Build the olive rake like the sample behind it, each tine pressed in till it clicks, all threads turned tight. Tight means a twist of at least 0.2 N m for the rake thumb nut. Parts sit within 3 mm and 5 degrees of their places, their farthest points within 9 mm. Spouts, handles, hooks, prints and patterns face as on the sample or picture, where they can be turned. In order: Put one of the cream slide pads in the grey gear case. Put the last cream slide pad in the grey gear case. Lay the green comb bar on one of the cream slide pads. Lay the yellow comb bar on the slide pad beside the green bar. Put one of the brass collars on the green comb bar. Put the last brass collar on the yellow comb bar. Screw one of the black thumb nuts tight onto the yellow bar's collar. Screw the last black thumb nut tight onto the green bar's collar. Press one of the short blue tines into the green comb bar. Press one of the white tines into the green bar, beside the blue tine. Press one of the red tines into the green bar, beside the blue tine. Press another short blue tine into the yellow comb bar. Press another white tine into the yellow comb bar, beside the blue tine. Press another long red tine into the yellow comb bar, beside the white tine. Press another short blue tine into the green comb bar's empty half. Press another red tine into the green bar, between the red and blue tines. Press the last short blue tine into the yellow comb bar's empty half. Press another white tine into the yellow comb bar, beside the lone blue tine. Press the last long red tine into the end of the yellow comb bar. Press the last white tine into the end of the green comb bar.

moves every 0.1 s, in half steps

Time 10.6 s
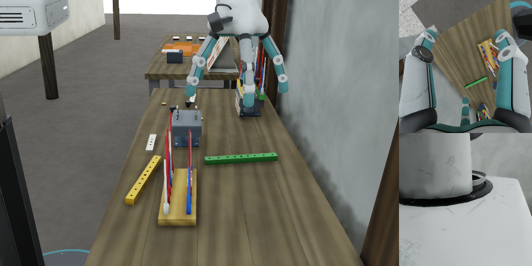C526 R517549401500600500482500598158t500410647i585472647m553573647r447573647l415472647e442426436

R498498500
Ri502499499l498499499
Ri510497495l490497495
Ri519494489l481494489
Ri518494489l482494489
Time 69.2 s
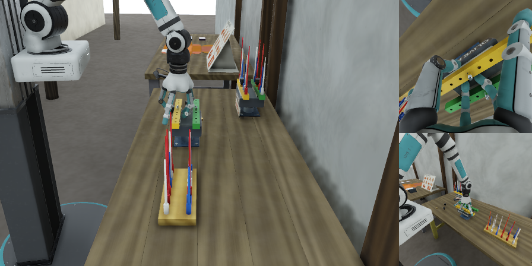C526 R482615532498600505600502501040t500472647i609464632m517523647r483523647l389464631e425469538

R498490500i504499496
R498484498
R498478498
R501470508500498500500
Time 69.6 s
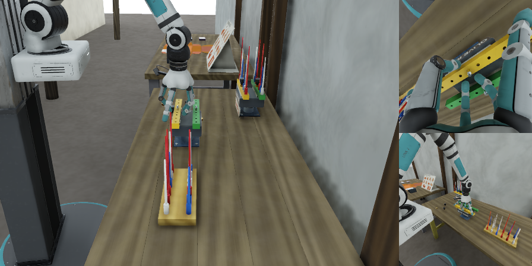C526 R482612532498600505600502501040t500472647i610464632m517523647r483523647l388463629e422468538

R509462525500494500500
R517462549500488500500
R527466572500482498500
R533474587498478498500
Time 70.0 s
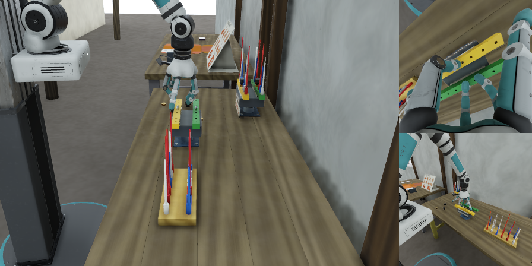C526 R486604543498600505600502510040t500472647i610464632m517523647r483523647l387463629e419465543

R533478591498476498500
R533482593498476498500
R533486593500478498500
R535496591500478496500
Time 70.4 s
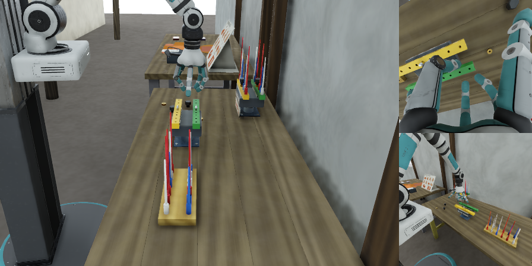C526 R493600563498600502596501527040t500472647i610464632m517523647r483523647l387463629e422467552

R535508589500476496500
R530530581500476498500
R525554568498476498500
R519576546498480498500
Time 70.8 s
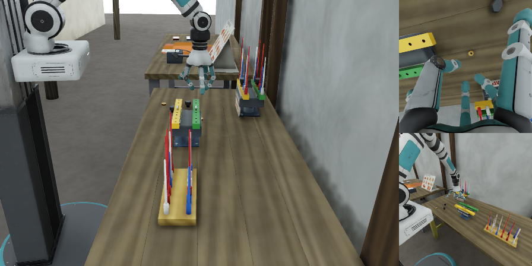C526 R501607582499600500590501544040t500472647i610464632m517523647r483523647l387463629e429474562

R511590525500486498500
R503594510502492498500
R498592502
R498580498
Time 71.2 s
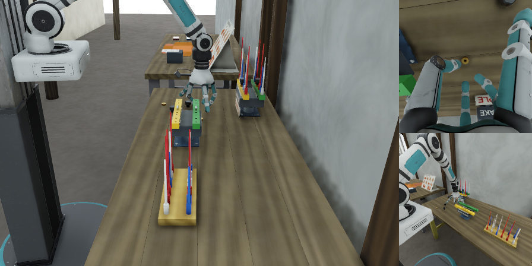C526 R502625586500600500586500551040t500472647i610464632m517523647r483523647l387463629e439487566

R498558498
R498532498
R500512498
hold
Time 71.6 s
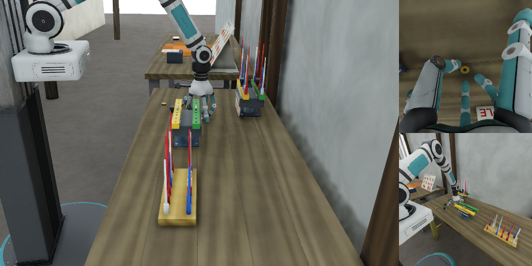C526 R502637586500600500586500551040t500472647i610464632m517523647r483523647l387463629e443493568

hold
hold
R498506496t500503500i503499497m498497500r502497500
R498516496t500505500m497496500r503496500
R498520498t500505500m497496500r503496500
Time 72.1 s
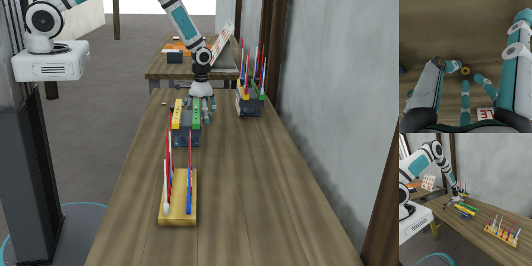C526 R502638585500600500586500551035t500475647i610464632m515521647r485521647l387463629e444494568

R498520498t500505500m497496500r503495500
Rt500505500m497496500r503495500
Rt500505500m497496500r503496500
Rt500505500m497496500r504496500
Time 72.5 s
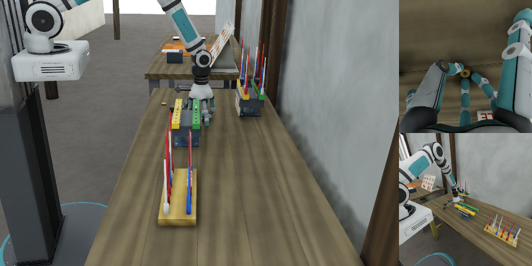C526 R502640585501600500586499551025t500480647i610464632m512517647r488517647l387463629e444495568

Rt500505500m497496500r504496500
Rt500505500m497496500r503496500
R496506496t500500499r500500499
Rt500503498i502499498m498497498r502497498l501500501
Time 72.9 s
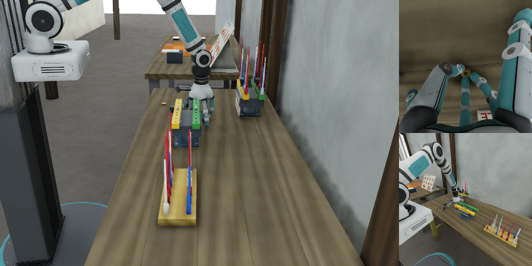C526 R502640585501600500586499551017t500484647i610464632m510514648r490514647l387463629e444495568

Rt500505497i499500501m497497497r503496497l506502505
R496504496i498501502m498498498
R498500496i497501503l506502505
R498494498i497501503r502496498l506502505
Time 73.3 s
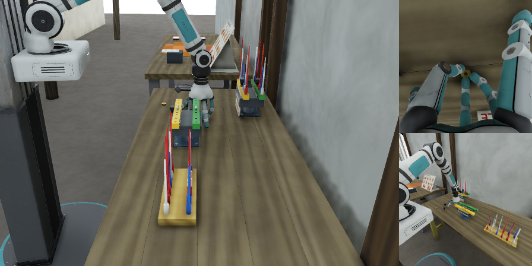C526 R502641585500600500586500550017t500484646i608465634m510513646r490514646l393465634e444495568

R498476498m498497498l506502505
R498454498i498501502l506502504
R497426494
R499404488
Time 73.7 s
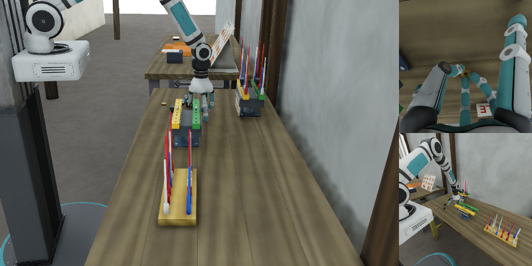C526 R502631585501600500586499551017t500484646i604466637m510513646r490513646l400468639e441489567

R497396472l502501501
R495402454
R492416435
R492432416
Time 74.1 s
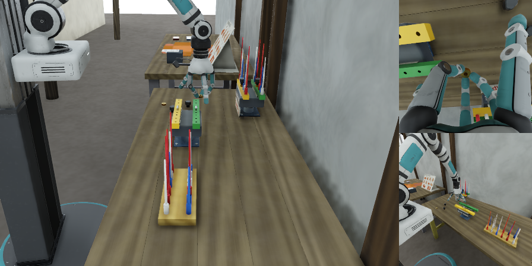C526 R502612578501600500586499551017t500484646i604466637m510513646r490513646l402468640e431475559

R492450402
R490466395
R489478393
R489482393
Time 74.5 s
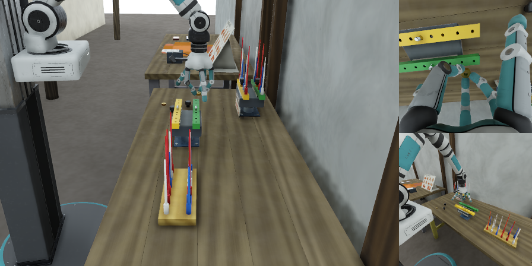C526 R499602554500600501586499551017t500484646i604466637m510513646r490513646l402468640e425469549

R490488402
R492496416
R495510446
R496520476
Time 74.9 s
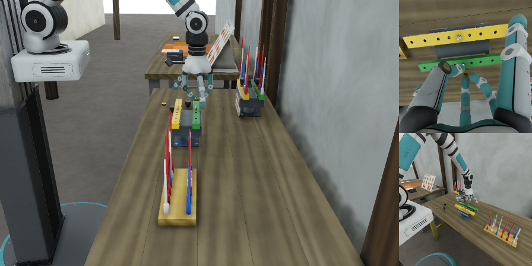C526 R498601537500600501586499551017t500484646i604466637m510513646r490513646l402468640e424469541

R497516494
R498504498498500500500
Rm497498499
hold
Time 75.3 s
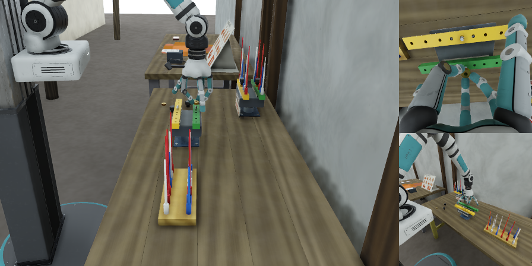C526 R498604535500600500586500551017t500484646i604466637m510513646r490513646l402468640e426470541

hold
R498502500498500500500
R498506500
R498508500498500498500
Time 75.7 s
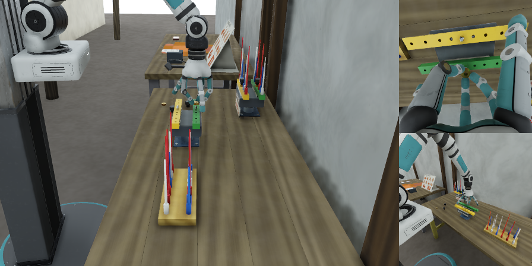C526 R498605535500600499586501551017t500484646i604466637m510514647r490513647l402468640e426470541

R498510498
R498510498
R498510498
hold
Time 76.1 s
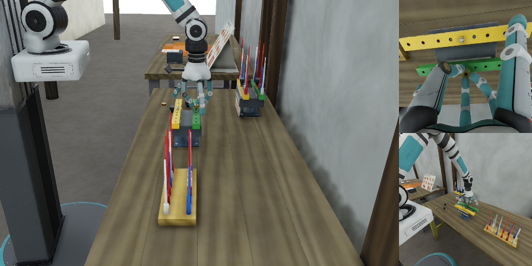C526 R498607535501600498586500551017t500484646i604466637m510514647r490513647l402468640e427471541

hold
R498498500
hold
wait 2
R498508498
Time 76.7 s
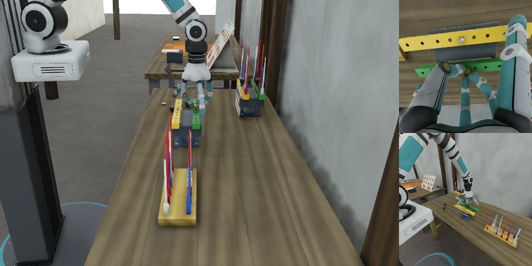C526 R498608535501600498586500551017t500484646i604466637m510514647r490513647l402468640e427471541

R498518498
hold
R498502500
hold
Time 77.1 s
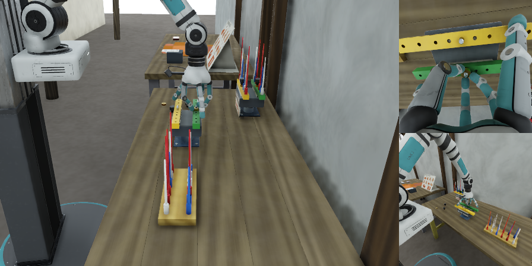C526 R498610535501600498586500551017t500484646i604466637m510514647r490513647l402468640e429472541

hold
Rt500503499m498498499r502498499
Rt500501500m499499500r501499500
Rt500499500m500501500r500501500
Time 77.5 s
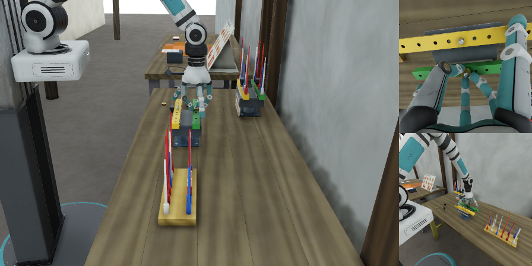C526 R498610535501600498586500551017t500484647i604466637m510514647r490514647l402468640e429472541

Rm501501500
Rt500499499r499501499
Rm501501500
Rt500497500m502503500r498502500
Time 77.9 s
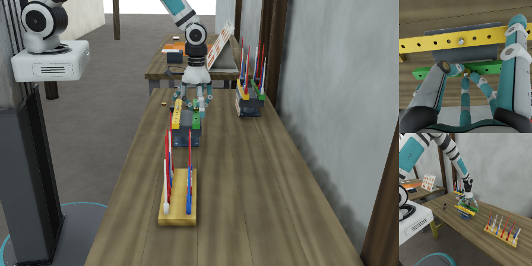C526 R498610535501600498586500551020t500482646i604466637m511515647r489515646l402468640e429472541

Rt500493500i503499498m504505500r496505500l495498497
Rt500491500i505498495m505507500r495507500l491497494
Rt500493500l490497493
Ri507498494l491497493
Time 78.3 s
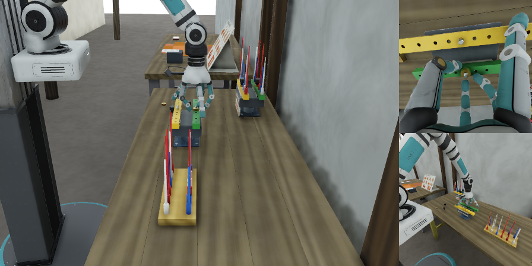C526 R498610535501600498586500551036t500474646i606465635m515521647r485521646l395466635e429472541

Ri506498494l493498494
Ri507498494m501501500
Ri504499496
hold
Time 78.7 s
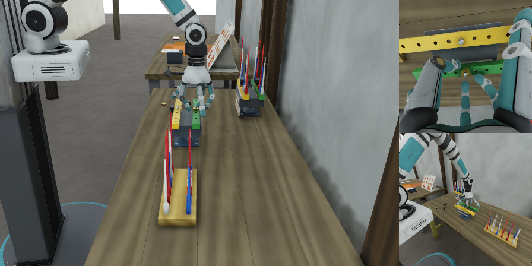C526 R498610535501600498586500551039t500472646i610464632m516522647r484522646l388464630e429472541

Ri503499497
R500496498
R500492498
R498488498
R498480500
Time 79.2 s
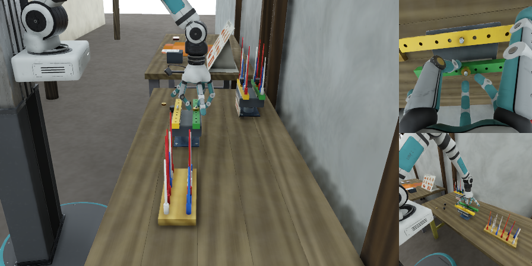C526 R498609535501600498586500551039t500472646i611464631m516523647r484522646l388464629e428472541

R496472502500498500500
R490470519500494500500
R480476542500490500500
R471486569500486500500
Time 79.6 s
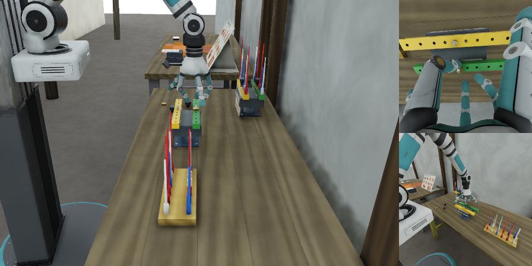C526 R495603542501600498583500555039t500472646i611464631m516523647r484522646l388464629e424468544

R462496588500482502500
R459500596502478502500
R457504599502478500500
R455506599502480500500
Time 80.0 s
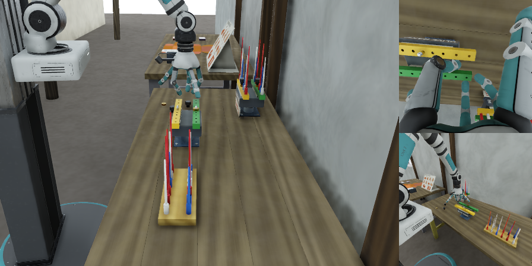C526 R487604561501600498575501566039t500472646i611464631m516523647r484522646l388464629e419465552

R457508599502480502500
R457508599502478502500
R457510597502478500500
R459510596502478500500
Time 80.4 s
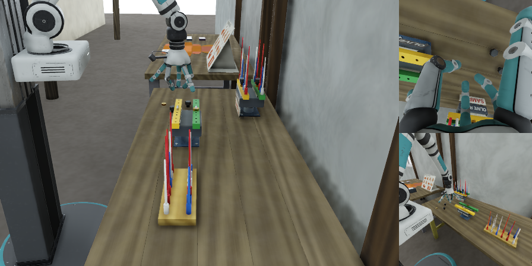C526 R477606586501600499561501579039t500472646i611464631m516523647r484522646l388464629e416465562

R459512596502480500500
R459518596502480500500
R457522595502478502500
R459528592502478502500
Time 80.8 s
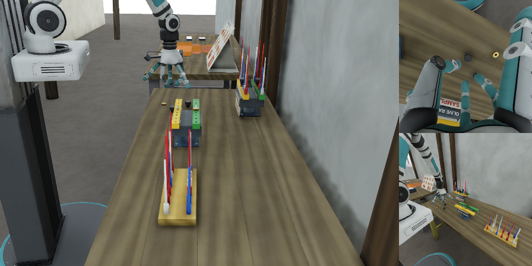C526 R469610605500600499550501587039t500472646i611464631m516523647r484522646l388464629e415467573

R461534590502480500500
R462546586502480500500
R465556578502478500500
R474572561502478500500
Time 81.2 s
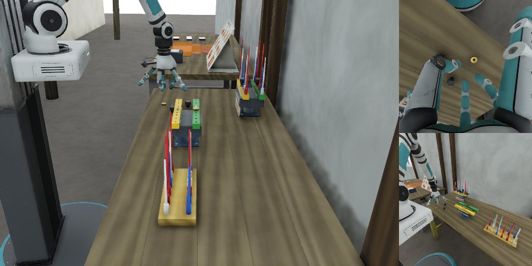C526 R460622626500600499533501594039t500472646i611464631m516523647r484522646l388464629e416474586

R480580542502482500500
R488568521502488500500
R497548506502492500500
R498524498
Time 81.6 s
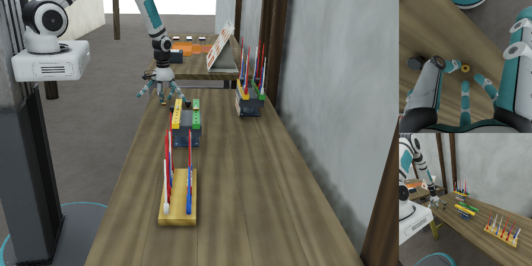C526 R459636631500600500525500597039t500472646i611464631m516523647r484522646l388464629e421485595

hold
hold
hold
R500508498t500501500i501500499m499498500r501499500
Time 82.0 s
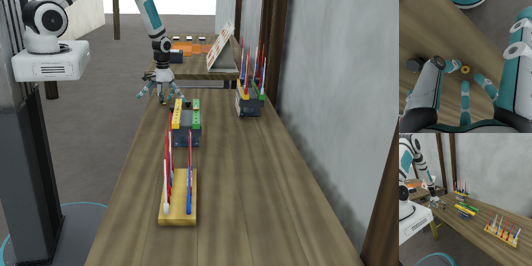C526 R458636630500600500525500597039t500472646i611464631m516523647r484522646l388464629e421485595

R500518498t500505500m497496500r503497500
R500520498m497496500
R500518498t500505500i502499498m497496500r503496500
R500510498t500505500m497495500r503496500
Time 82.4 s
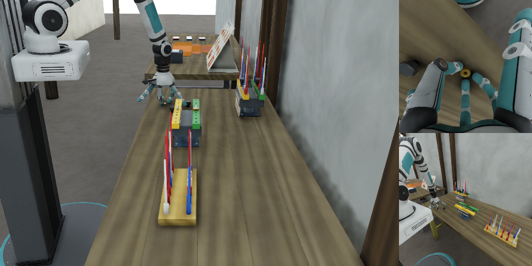C526 R459641631500600500525500597029t500478646i611464631m514518646r487519646l388464629e423488596

R498504496t500504500m497497500r503496500
Rt500504500m496496500r503496500
Rt500504500m497496500r503496500
Rt500504500m497496500r503496500
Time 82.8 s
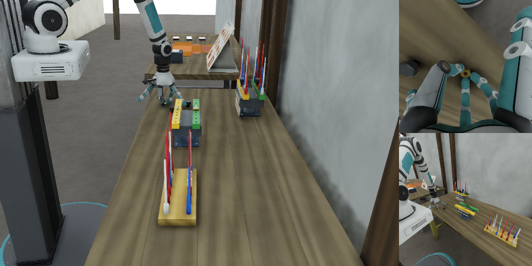C526 R459641631500600500525500597019t500482647i611464631m511514647r490515647l388464629e423488596

Rt500499500m499500500r503496500
R498506496t500499500r503496500
Rt500503499m498498499r501498499
Rt500506498i498501502m497496498r501498498l505501504
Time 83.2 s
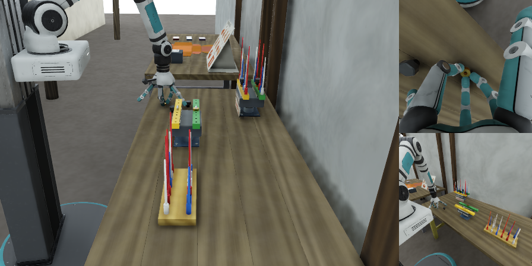C526 R459640631501600500525500597017t500482647i611464630m510514647r492512647l388464629e423488596

R495502494i496501504l506502505
R498496496i495502504l506502505
R498480498i496501504l506502505
R500460496i496501503l506502504
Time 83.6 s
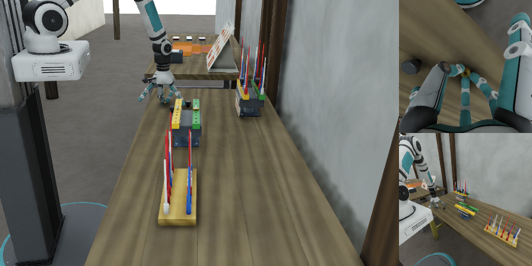C526 R459638630500600500525500597016t500483647i606466635m509514647r491512646l395466636e422487596

R502440482i495502504m499496498l506502504
R506430463l506502504
R512430441
R517438424
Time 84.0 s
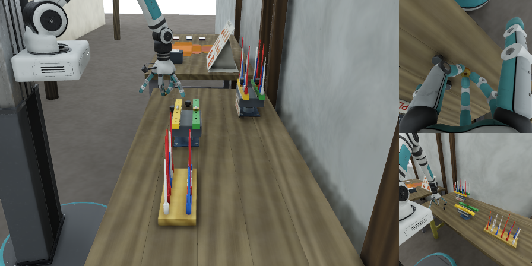C526 R461624621501600500525500597016t500483647i602467639m510513647r491512646l402468640e418477587

R519448412
R519454408
R519458408
R521460406
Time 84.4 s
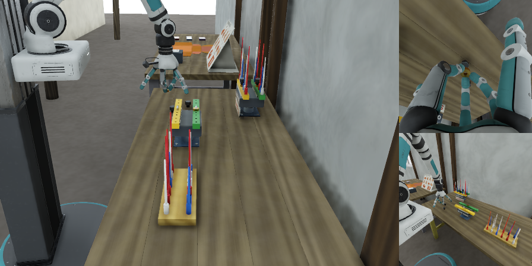C526 R466614601500600501525499597016t500483647i601467639m510513647r491512646l402468640e416468573

R521464404
R521466404
R521468404
R522468401
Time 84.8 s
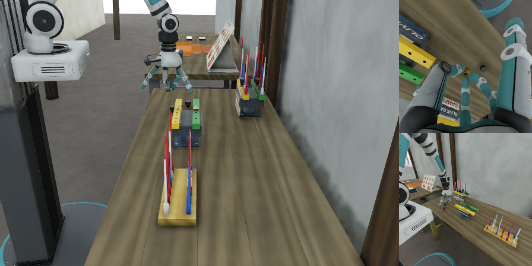C526 R471607580500600501525499597016t500483647i601467639m510513647r491512646l402468640e413463561

R522470401
R522472401
R520474402
R522476401
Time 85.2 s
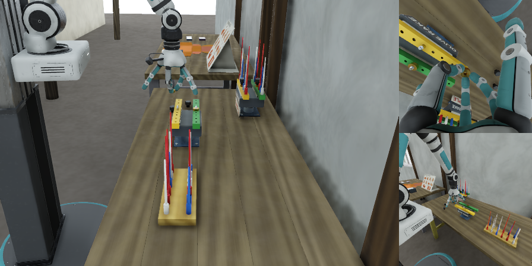C526 R476601558500600501525499597016t500483647i601467639m510513647r491512646l402468640e411460551

R522478401
R521484404
R518498414
R513512432
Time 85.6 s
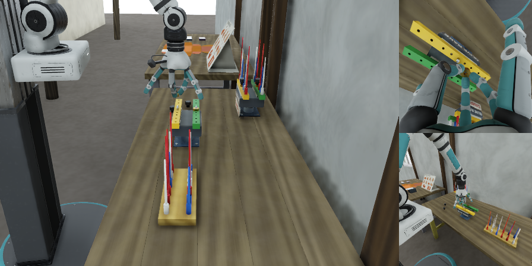C526 R480599539500600501525499597016t500483647i601467639m510513647r491512646l402468640e412461544

R508522461
R502528484
R500520496
hold
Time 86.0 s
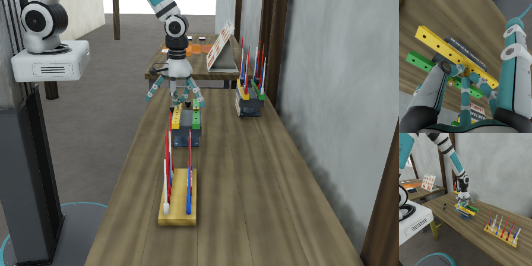C526 R481604535500600500525500597016t500483647i601467639m510513647r491512646l402468640e416463541

hold
hold
R498500500498500504500
R498504500497500506500
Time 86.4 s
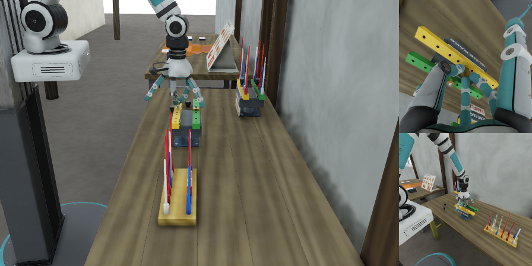C526 R481604535498600499525501597016t500483647i601467639m510513647r491512646l402468640e417463541

R500506500498500504500
R498506500t500505497i499500500m499495498r502499499
R498506498
R498506498
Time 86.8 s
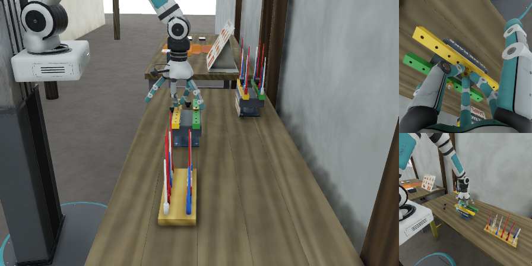C526 R481606535497600499525502597016t500484646i600468639m511513647r492513646l402468640e419465542

R498506498i497501501r501498499
R498506500
R498504500
hold
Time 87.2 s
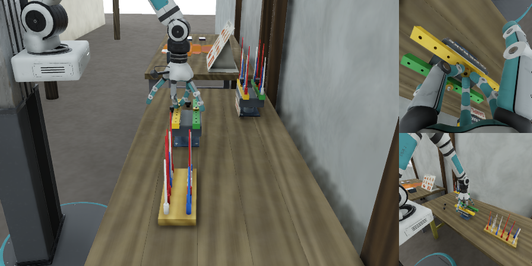C526 R481608535497600499525502597016t500484646i597469640m511513647r492513646l402468640e420465541

hold
R498508498
R498518498
hold
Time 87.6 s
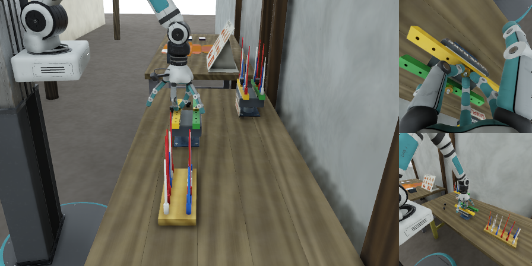C526 R481610535497600499525502597016t500484646i597469640m511513647r492513646l402468640e421466541

R498502498
hold
hold
Rt500502499m499498499r500499499
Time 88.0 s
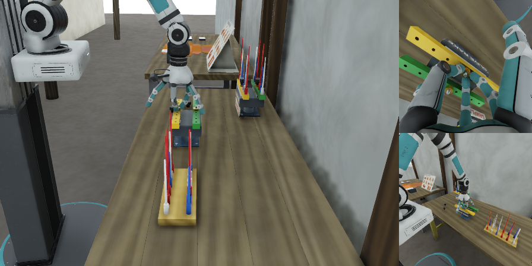C526 R481610535497600499525502597016t500484646i597469640m511513647r491513646l402468640e421466541

Rt500499500m499500500r501500500
Rm500501500r500501500
Rt500499500m501501500
Rt500499500r499501500
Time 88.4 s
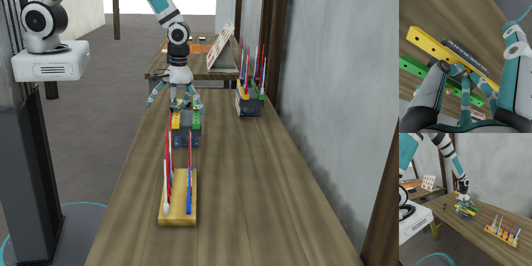C526 R481610535497600499525502597019t500482646i597469640m511514647r491514647l402468640e421466541

Rt500499500m501501500r499501500
Rt500495500i503499498m503504500r496505500l497499498
Rt500492500i508497495m505507500r494507500l491497494
Rt500489500i509497494m506509500r493509500l490497493
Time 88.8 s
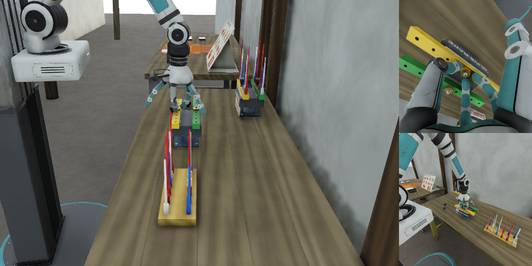C526 R481610535497600499525502597028t500477646i600468639m514517647r488518646l399467638e421466541

Rt500493500i508497494m504507500l490497492
Ri507498495l493498494
Rl495498496
Ri504499497
Ri503499498
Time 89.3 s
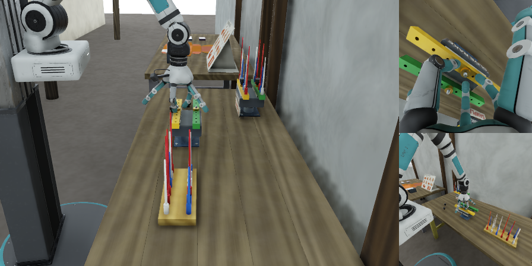C526 R481610535497600499525502597043t500470646i611464631m518524647r483524647l387463629e421466541

hold
R498496500
R498494500
R498490500i502499498
